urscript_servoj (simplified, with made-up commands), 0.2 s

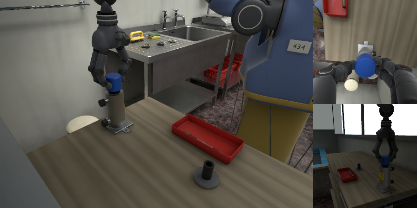R joints 3 122 -8 122 -69 25 141, 501 -617 191, 0 1 -100, 95 -31 0, 43, tips 0 -34 176, 15 32 178, -15 32 178. Torso joints 607. Base. Camera 1025 -230 474, -79 -34 -51, -41 91 2
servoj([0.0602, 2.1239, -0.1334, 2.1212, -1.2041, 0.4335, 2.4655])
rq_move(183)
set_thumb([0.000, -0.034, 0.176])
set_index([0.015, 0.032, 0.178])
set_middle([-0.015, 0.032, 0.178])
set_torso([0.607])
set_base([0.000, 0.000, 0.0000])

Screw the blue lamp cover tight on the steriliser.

servoj([0.0595, 2.1252, -0.1312, 2.1196, -1.2037, 0.4370, 2.4605])
rq_move(208)
set_thumb([0.000, -0.015, 0.170])
set_index([0.015, 0.018, 0.174])
set_middle([-0.015, 0.018, 0.174])
set_base([0.000, 0.000, 0.0003])
